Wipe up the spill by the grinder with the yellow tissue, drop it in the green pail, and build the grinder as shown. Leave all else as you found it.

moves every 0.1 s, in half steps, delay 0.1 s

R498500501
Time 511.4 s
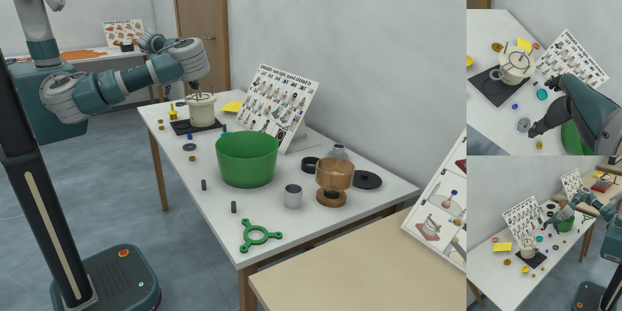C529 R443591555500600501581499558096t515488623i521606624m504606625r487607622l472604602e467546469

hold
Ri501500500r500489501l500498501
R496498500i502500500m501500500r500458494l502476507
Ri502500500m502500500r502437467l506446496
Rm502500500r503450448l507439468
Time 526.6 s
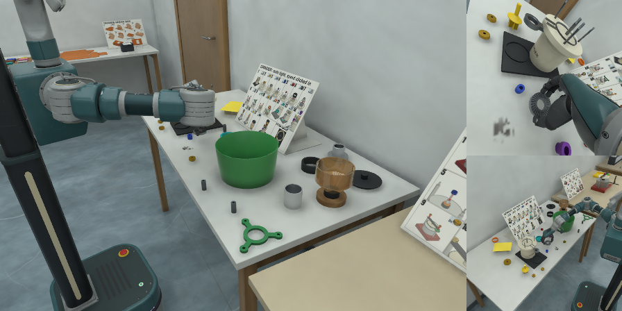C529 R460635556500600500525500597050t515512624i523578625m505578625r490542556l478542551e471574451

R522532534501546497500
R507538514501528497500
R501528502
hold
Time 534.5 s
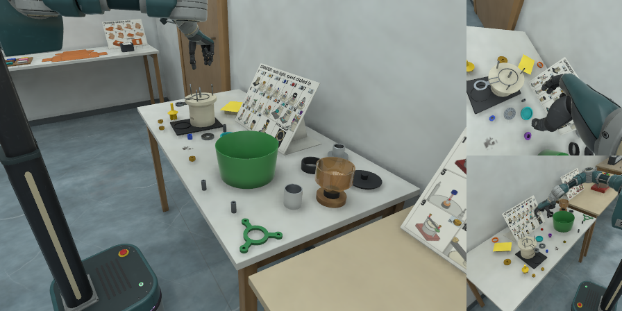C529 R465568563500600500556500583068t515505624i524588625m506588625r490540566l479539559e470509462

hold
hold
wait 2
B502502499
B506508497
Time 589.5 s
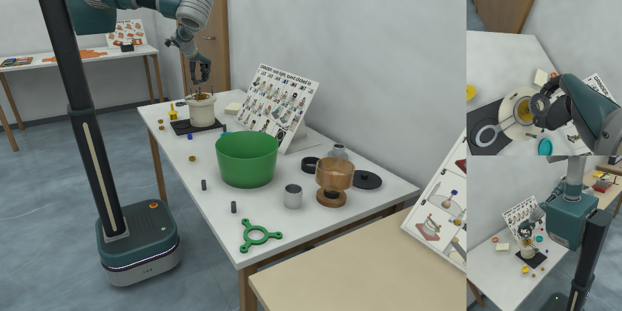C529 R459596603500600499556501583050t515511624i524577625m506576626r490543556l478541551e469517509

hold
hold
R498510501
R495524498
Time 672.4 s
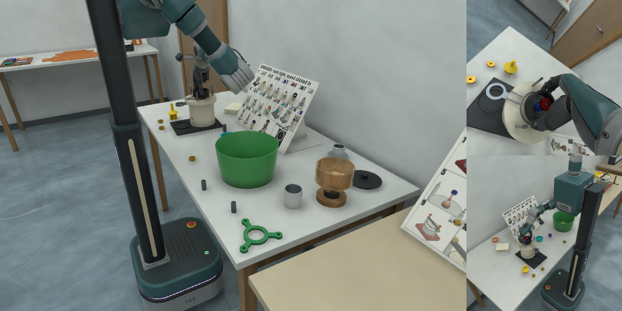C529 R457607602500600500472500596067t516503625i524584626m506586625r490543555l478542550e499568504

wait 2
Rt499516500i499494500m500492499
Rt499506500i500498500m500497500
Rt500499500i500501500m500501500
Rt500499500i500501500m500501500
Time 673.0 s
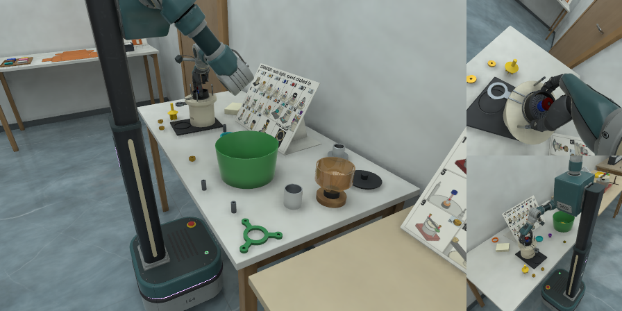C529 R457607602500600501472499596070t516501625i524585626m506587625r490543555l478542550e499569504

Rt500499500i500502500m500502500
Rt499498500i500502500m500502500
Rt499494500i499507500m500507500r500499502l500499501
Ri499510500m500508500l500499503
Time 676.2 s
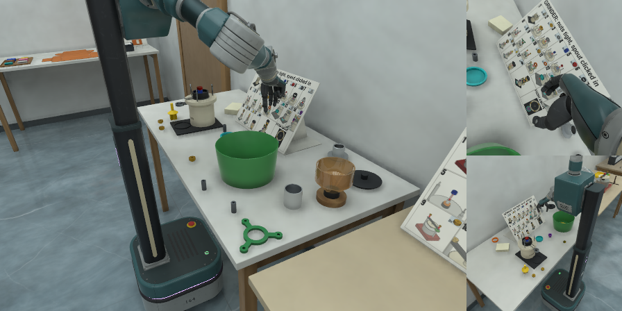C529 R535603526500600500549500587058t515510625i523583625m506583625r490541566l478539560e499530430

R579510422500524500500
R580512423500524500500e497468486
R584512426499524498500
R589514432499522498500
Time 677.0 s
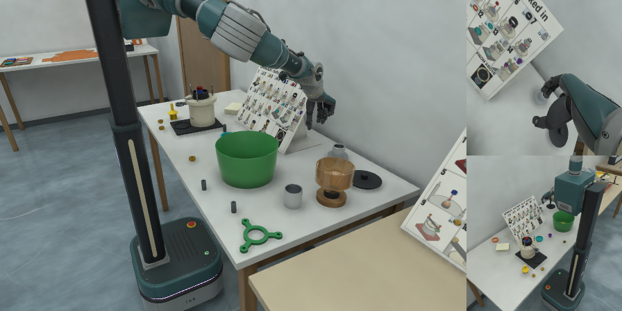C529 R574611499500600500570500572058t515510625i523583625m506583625r490541566l478539560e502528432

R596542525499500498500
R579554536
R561562532
R532560519
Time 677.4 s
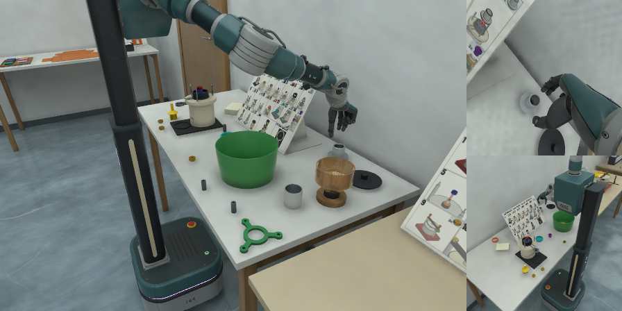C529 R592623505499600500570500572058t515510625i523583625m506583625r490541566l478539560e511540449

R509550509
R496528502
hold
hold
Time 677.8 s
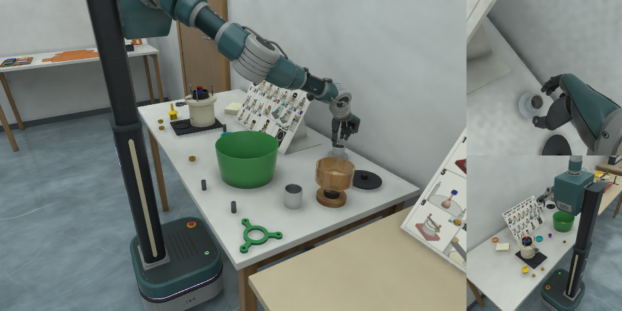C529 R594630506500600500570500572058t515510625i523583625m506583625r490541566l478539560e512545455

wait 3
R496496502
hold
R496496502
hold
hold
R503510510
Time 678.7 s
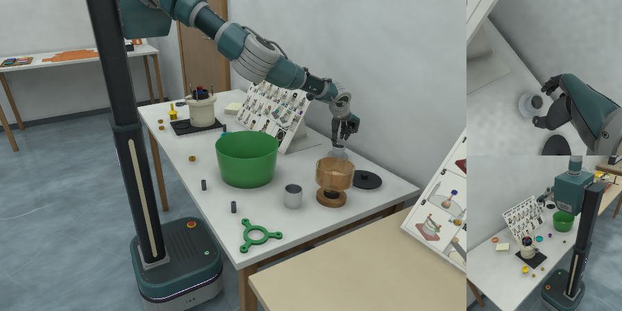C529 R594629506500600500570500572058t515510625i523583625m506583625r490541566l478539560e512545455

R506522517t500503500i500497500m500498500
R504530516i500499500m500499500r500500499
R500530504t501509499i500496500m500496500r500500497l501500498
R496526500t500504500i500496500m500496500r499500500l501500500
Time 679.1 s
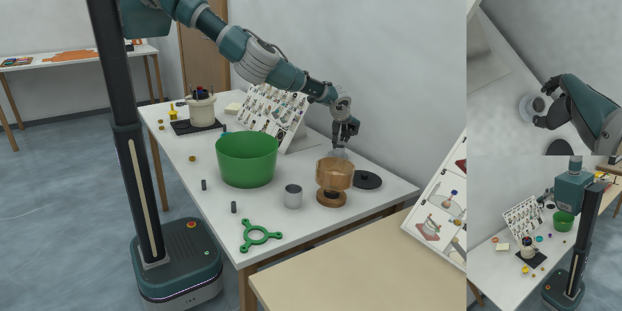C529 R595634508500600500570500572054t515513625i523582625m506582625r490541566l478539560e512548462

R496518500t500504500i500495500m500495500r500500501
Rt499503500i500495500m500495500l500500501
R496500502t500504500i500495500m500495500
Rt500499500i500495500m500495500
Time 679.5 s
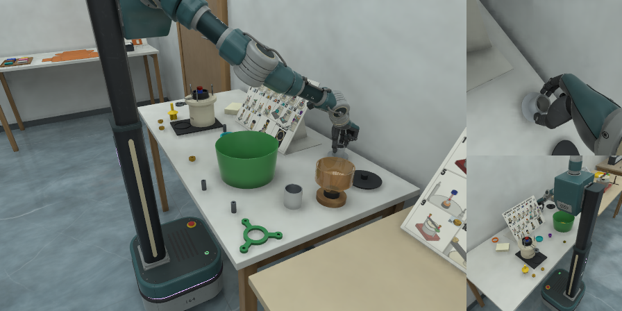C529 R595638508500600500570500572043t515518624i523576626m506576625r490541566l479539560e512550464

Ri500495500m500496500
Ri500495500m500499500
Rt500507499i500497499m500498499r500500499l500500499
Rt501516497i500495498m500495498r500500497l500500498
Rt501521496i499492498m500492498l501500497
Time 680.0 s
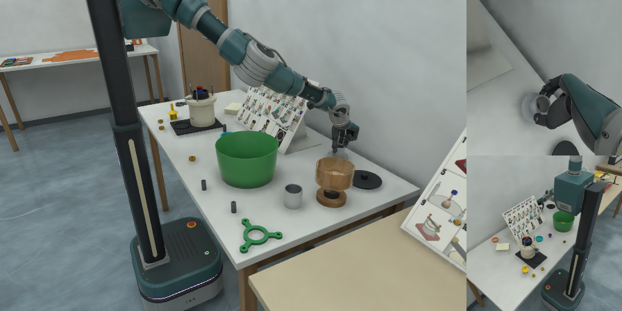C529 R595638508500600500570500572039t515518624i524571625m506572625r490541566l479539559e512550464

Rt501518496r500500497
Rt501514498r500500497l501501497
R496492502
R496476502500498500500m500493498r499500497l500500498e506486486
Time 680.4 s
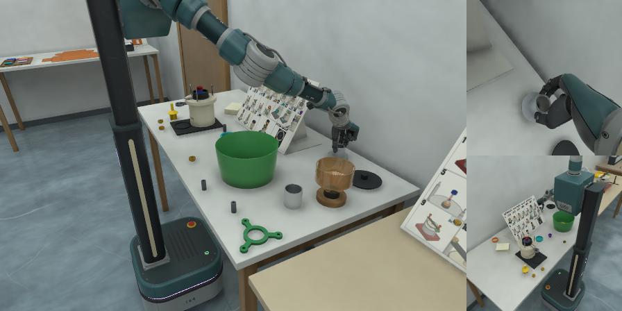C529 R595638508500600500570500572037t515519624i524571625m506572625r491541562l479540556e512550464

R498452501500496500500t501515497r499500497l500500498e507472470
R498422501502492499500t501516497l500500498e508460458
R496400500500486500500t502519496i499491498m499492497r500501497l500501498
R494386501500484500500t502521495i499490497m499491497l500501498
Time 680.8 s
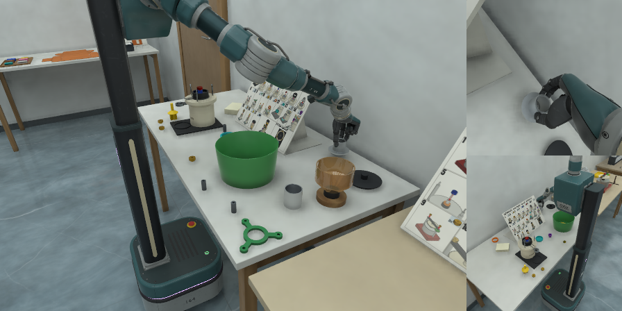C529 R595627508501600500566500575037t515519624i524571625m506571625r490540559l479540553e513542454

R491382505501482502500t502522495i499489498
R481384507501482502500m500491497r500501499l500501499
R469388509501482502500t502521495l500501499
R448398513501482502500
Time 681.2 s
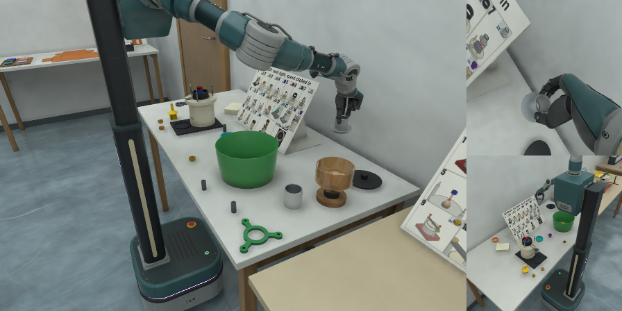C529 R593603508500600500556500583036t515520624i524571626m506571625r490542557l478541551e513531445

R433408518500480500500r500501499
R414428521500480500500
R401448526501482502500
R393468527501482502500e473466460
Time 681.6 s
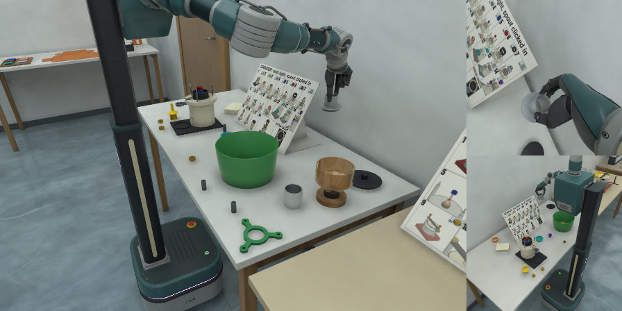C529 R578586512501600500544500590036t515520624i524571626m506571625r490543556l478542551e507523434

R389480529501482502500
R387488528501482502500
R387494528501482502500
R387494528499482503500
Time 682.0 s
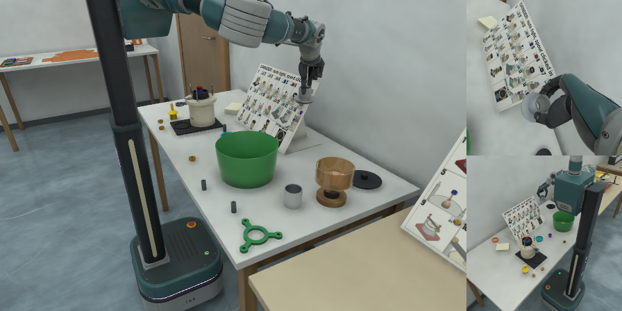C529 R558583517501600500534500594036t515520624i524571626m506571625r490543556l478542551e503518429

R387494530499482503500
R387494530501480502500
R387494530500480500500
R389494534500482500500
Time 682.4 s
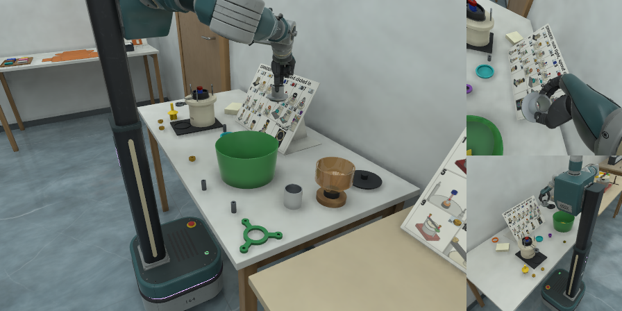C529 R532582523500600500519500598036t515520624i524571626m506571625r490543556l478542551e499516425

R390494540501482502500
R394494547501482502500
R398494556500482500500
R403494565500480500500
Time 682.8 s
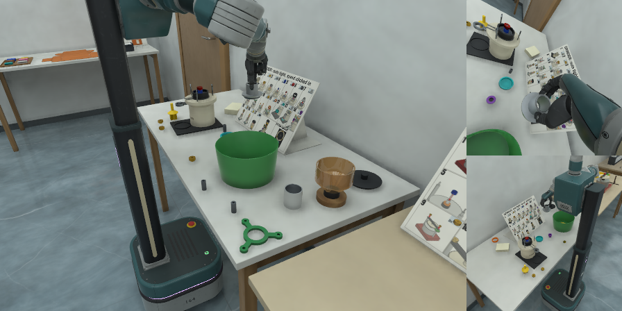C529 R509581532501600500506500600036t515520624i524571626m506571625r490543556l478542551e501522428

R407494572498480501500e539568563
R415494579498482501500e543574584
R423492586500482500500e542578600
R430492592500480500500e537576613
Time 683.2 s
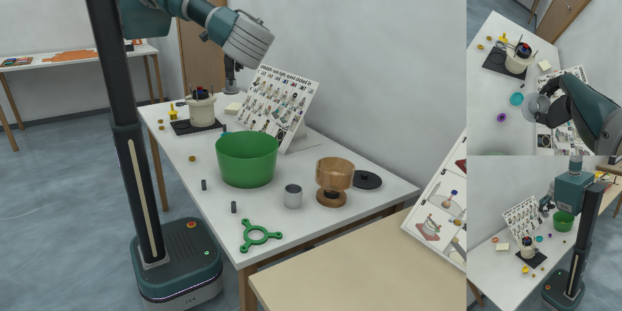C529 R491580547500600500492500600036t515520624i524571626m506571625r490543556l478542551e510539446

R434494596500480500500e532566625
R438494599500482500500e524554631
R441494600500482500500e518542632
R442492599500482500500
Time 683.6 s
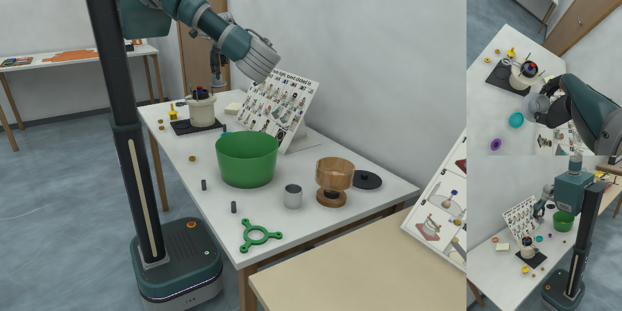C529 R478579568500600499479501598036t515520624i524571626m506571625r490543556l478542551e515551475

R443492601502482499500
R443494601502482499500
R444498598502482499500
R447510590500482500500
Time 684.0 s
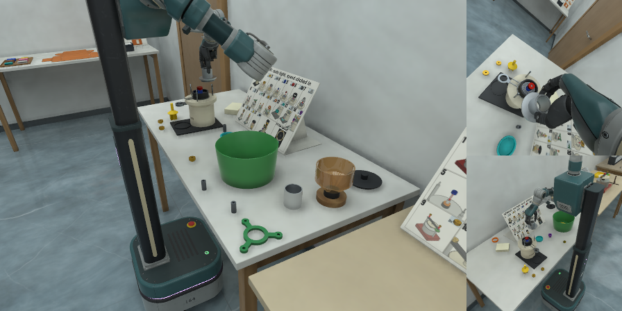C529 R466578589500600500466500594036t515520624i524571626m506571625r490543556l478542551e514555502

R454524577501484502500
R471536548503490501500
R487540518502494499500
R497526499
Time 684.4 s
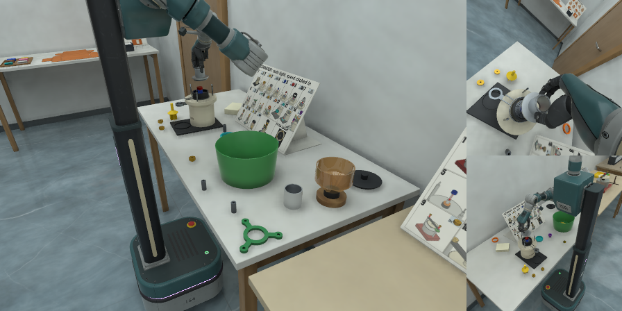C529 R459584603500600500457500590036t515520624i524571626m506571625r490543556l478542551e510557513

R501510497
hold
hold
hold
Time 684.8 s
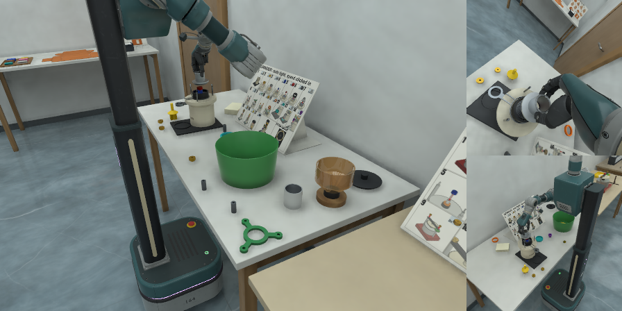C529 R459586602500600500456500590036t515520624i524571626m506571625r490543556l478542551e510557512

hold
R497500499
R496500497
Ri498488497
hold
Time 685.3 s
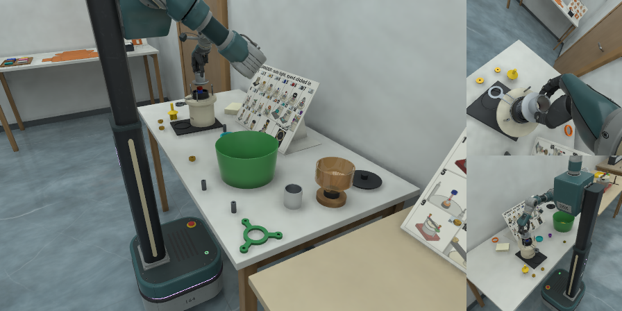C529 R459587602500600500456500590036t515520624i524571626m506571625r490543556l478542551e510557511

hold
R490502498
R487508496
R487510497
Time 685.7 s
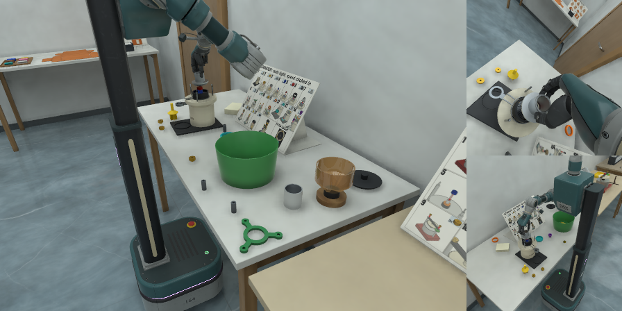C529 R457588602500600500456500590036t515520624i524571626m506571625r490543556l478542551e509558511

R495510498
R498510501
R498510501
R497510499
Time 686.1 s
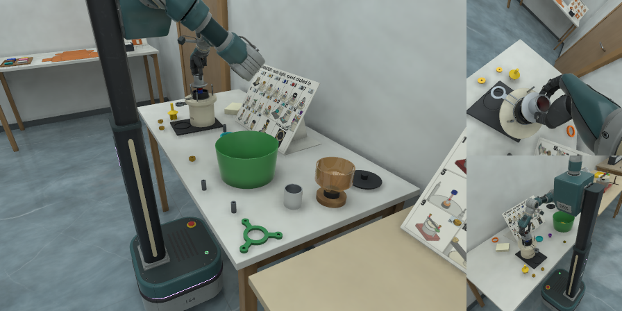C529 R457590602500600500456500590036t515520624i524571626m506571625r490543556l478542551e508559511

R497510499
R497508499
hold
hold
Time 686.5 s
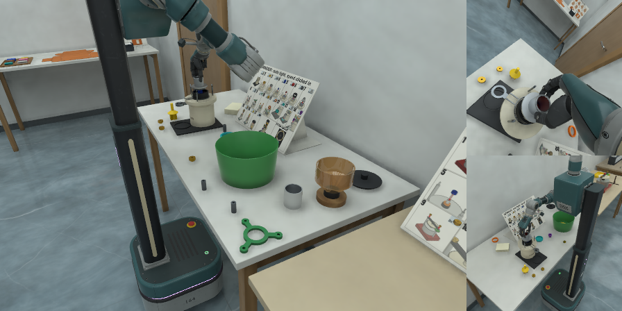C529 R457592601500600500456500590036t515520624i524571626m506571625r490543556l478542551e508560510

hold
R498506501
R498516501
R497522499
R497520499
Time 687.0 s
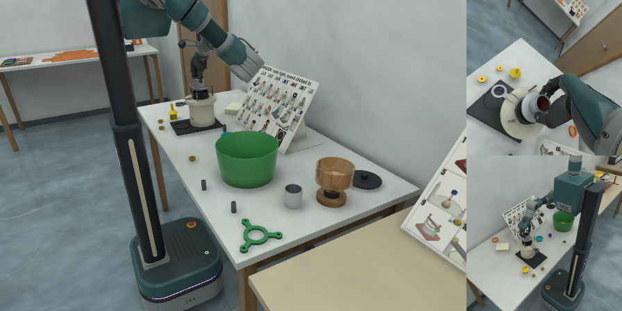C529 R457594601500600500456500590036t515520624i524571626m506571625r490543556l478542551e507560509

R498516501
R497516499
hold
R495510498
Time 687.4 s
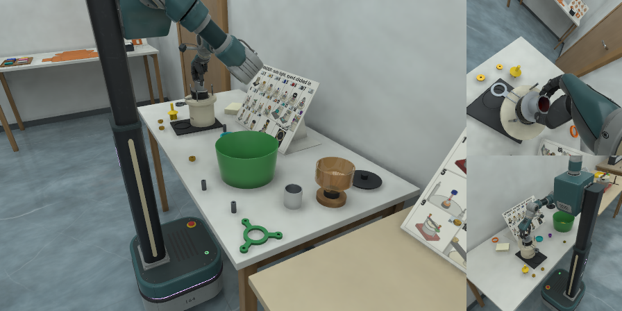C529 R458596602500600501456500590036t514519624i523570625m506571625r490543556l478542551e507561508

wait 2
R495504498
R495498498
R495492498
R496490500
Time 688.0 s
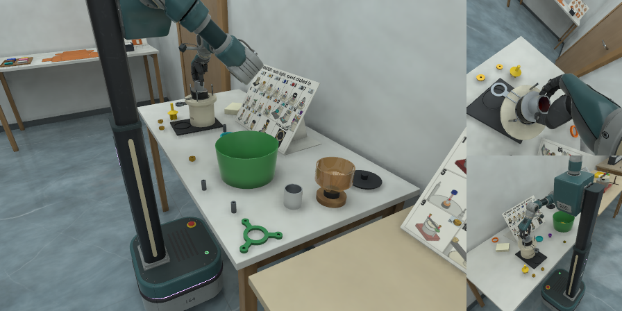C529 R457596602500600500456500590036t514519624i523570625m506571624r490543556l478542551e507561509

R497490499
hold
R498496501
hold
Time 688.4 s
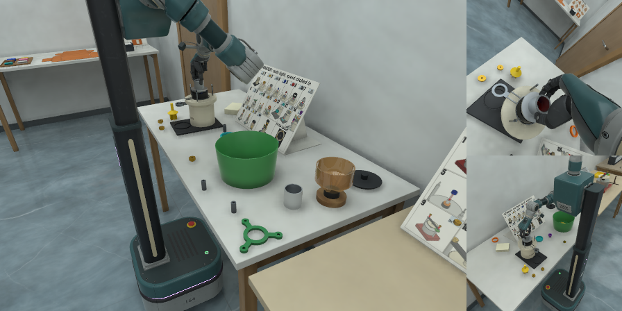C529 R457595601500600500456500590036t515519624i524570625m506571624r490543556l478542551e507561509

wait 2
R498498501501500497500
R501500502500500496500
hold
R498502501
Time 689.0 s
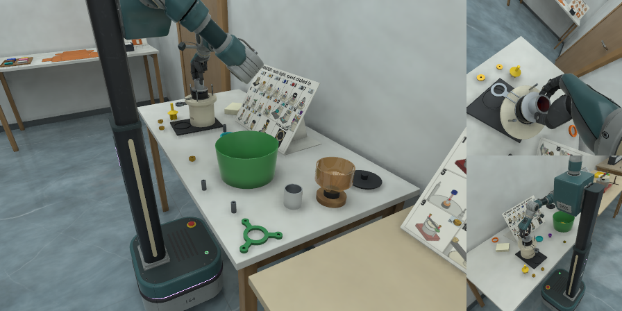C529 R458595602502600500456501590036t515519624i524570625m506571624r490543556l478542551e507560509

R497506499
R497510499
R497512499
R498510501
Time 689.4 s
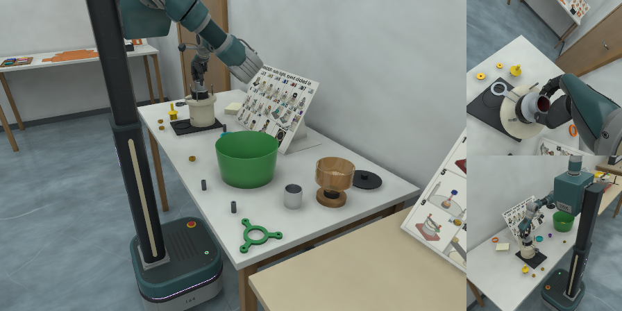C529 R458597602502600500456501590036t515519624i524570625m506571624r490543556l478542551e507561509

R498506501
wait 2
R497502499t501511498i499494499m501496499
Rt500499500i500499500m500499500
Ri500501500m500501500
Rt500499500i500502500m500502500
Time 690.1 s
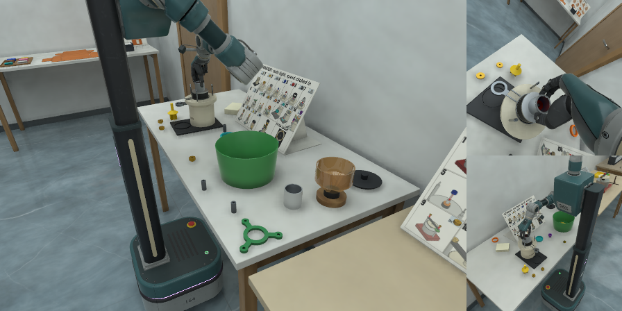C529 R458598602502600500456501590040t515517624i524572626m506572625r490543556l478542551e506561509

Rt500499500i500502500m500502500
Rt500498500i500503500m500503500
Rt500495500i500507500m500506500r500500503l500499503
Rt500497500r500499503
Rr500498507l501498506
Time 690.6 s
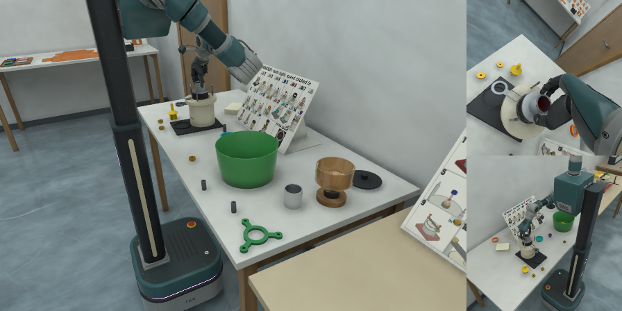C529 R458598601502600500456501590048t515514624i524577626m506577625r490542557l478541552e506561509

Rr500499504
R498498501r500500504l500500503
Rr500500502l500500502
R498486501r500500502
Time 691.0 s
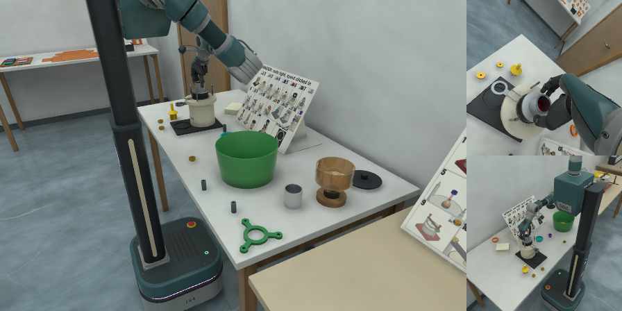C529 R458598601502600500456501590051t515513624i524580626m506579625r490541563l478540558e506561509

R496466502r500500502
R507450492500504500500t500505500i500495500m500496501r500499502l501499501
R528446477500512500500
R553464455500518500500t500505500i500495500m500495500l500500501
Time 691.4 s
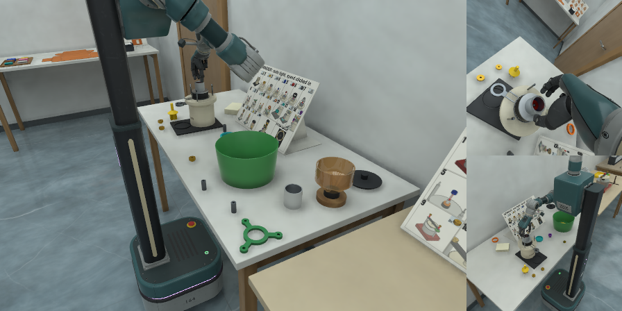C529 R459590600502600500458501591047t515515624i524577626m506577625r490540566l479539559e508560509

R572494439500522500500t500504500i500494500m500495500
R577526432500524500500t500504500m500495500
R573548436501524502500t500504500
R561568447501524502500t500501500i500498500
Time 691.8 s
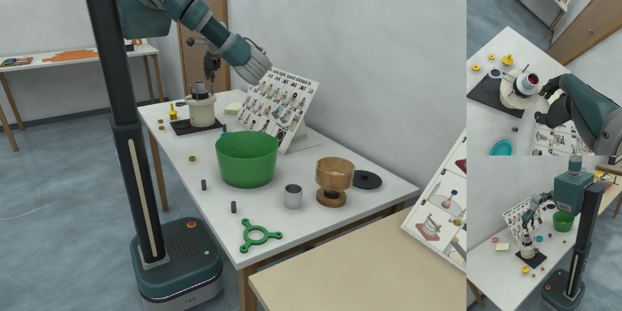C529 R474591587502600500474500596035t515521624i524571626m506571626r490540566l478539560e512558493

R546588459500524500500t501507499i500496499m500496499r500500499l500500499
R532602470498524501500t500501500i500499500m500499500r499500500l501500500e467520445
R520610481500524500500i500501500m500501500e461528464
R511610490500524500500r500500501e454534476
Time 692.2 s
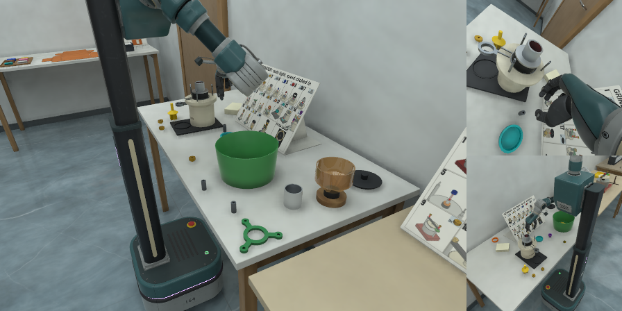C529 R485613579500600500493500600030t515524624i524569625m506569625r490540566l479539559e505562475

R502606495500524500500e449538488
R499588498499518498500i500501500
R497566499501510497500
R498540501502506499500
